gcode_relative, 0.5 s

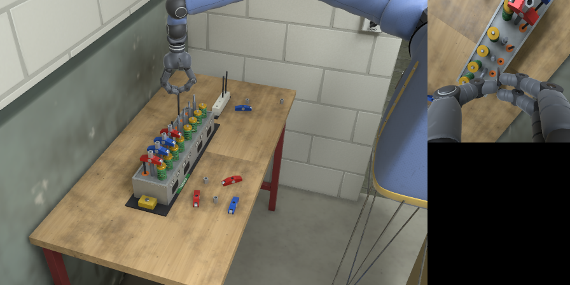R 949 -262 252, -1 7 -100, 85 53 3, 0, tips 0 -12 159, 15 10 160, -15 7 159. Base. Camera 251 1156 1162, 29 -75 -60, -93 -36 0

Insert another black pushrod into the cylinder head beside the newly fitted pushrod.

G91 G1 X-0.4 Y19.7 Z-13.3 A1.2 B1.7 C-0.1 S0.0
